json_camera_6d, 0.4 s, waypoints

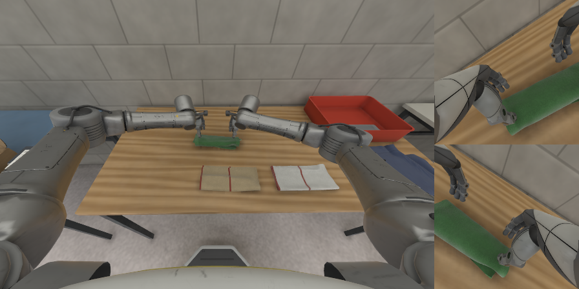R 88 -68 821, -13 79 60, -5 -61 79, 47, tips 14 20 134, 25 83 135, 7 84 135, -11 84 132. L -90 -76 828, 13 77 62, -7 63 -77, 61, tips 12 -13 134, 25 -91 136, 6 -89 135, -11 -91 131. Base. Head 0 49. Camera 644, 0 -66 -75
{"right": {"position": [0.088, -0.068, 0.821], "rotation": [-0.990, -0.069, -0.122, -0.055, -0.609, 0.792], "gripper": 0.047, "thumb": [0.014, 0.020, 0.134], "index": [0.025, 0.083, 0.135], "middle": [0.007, 0.084, 0.135], "ring": [-0.011, 0.084, 0.132]}, "left": {"position": [-0.090, -0.076, 0.828], "rotation": [0.989, -0.056, -0.134, -0.069, 0.631, -0.773], "gripper": 0.061, "thumb": [0.012, -0.013, 0.134], "index": [0.025, -0.091, 0.136], "middle": [0.006, -0.089, 0.135], "ring": [-0.011, -0.091, 0.131]}, "base": [0.000, 0.000, 0.000], "head": [0.001, 0.848]}

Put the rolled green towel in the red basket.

{"right": {"position": [0.089, -0.047, 0.845], "rotation": [-0.990, -0.068, -0.123, -0.055, -0.616, 0.786], "gripper": 0.048, "thumb": [0.013, 0.018, 0.134], "index": [0.025, 0.084, 0.135], "middle": [0.007, 0.083, 0.136], "ring": [-0.011, 0.084, 0.132]}, "left": {"position": [-0.090, -0.056, 0.854], "rotation": [0.989, -0.056, -0.135, -0.069, 0.637, -0.768], "gripper": 0.063, "thumb": [0.012, -0.011, 0.134], "index": [0.025, -0.090, 0.136], "middle": [0.006, -0.091, 0.135], "ring": [-0.012, -0.091, 0.131]}, "base": [0.000, 0.001, 0.000], "head": [0.000, 0.848]}
